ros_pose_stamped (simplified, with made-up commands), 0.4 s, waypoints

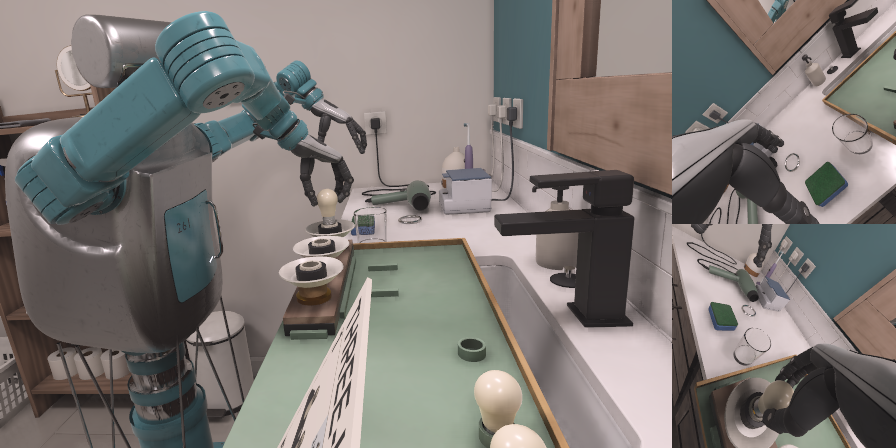R 424 55 166, 0 0 -100, 88 48 0, 36, tips 16 21 124, 24 72 126, 6 73 125. L 428 333 227, 0 0 -100, -100 0 0, 96, tips 15 12 123, 21 -106 124, 4 -106 125. Base. Camera 567 -836 368, -14 95 -28, 99 11 -9
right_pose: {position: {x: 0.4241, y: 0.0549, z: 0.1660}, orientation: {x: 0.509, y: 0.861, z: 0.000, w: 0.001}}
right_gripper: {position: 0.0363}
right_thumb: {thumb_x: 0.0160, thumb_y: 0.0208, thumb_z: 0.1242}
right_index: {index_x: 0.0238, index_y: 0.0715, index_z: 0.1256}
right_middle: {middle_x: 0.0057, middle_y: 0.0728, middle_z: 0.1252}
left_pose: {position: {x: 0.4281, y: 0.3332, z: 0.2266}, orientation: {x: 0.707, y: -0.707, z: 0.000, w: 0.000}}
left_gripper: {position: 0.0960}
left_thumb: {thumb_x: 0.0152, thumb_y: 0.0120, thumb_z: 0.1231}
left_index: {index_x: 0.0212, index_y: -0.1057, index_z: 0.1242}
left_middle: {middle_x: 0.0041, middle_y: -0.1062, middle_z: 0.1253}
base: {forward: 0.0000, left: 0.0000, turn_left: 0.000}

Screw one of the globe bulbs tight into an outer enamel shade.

right_pose: {position: {x: 0.4244, y: 0.0549, z: 0.1578}, orientation: {x: 0.509, y: 0.861, z: 0.000, w: 0.002}}
right_gripper: {position: 0.0217}
right_thumb: {thumb_x: 0.0168, thumb_y: 0.0371, thumb_z: 0.1207}
right_index: {index_x: 0.0228, index_y: 0.0630, index_z: 0.1241}
right_middle: {middle_x: 0.0063, middle_y: 0.0646, middle_z: 0.1229}
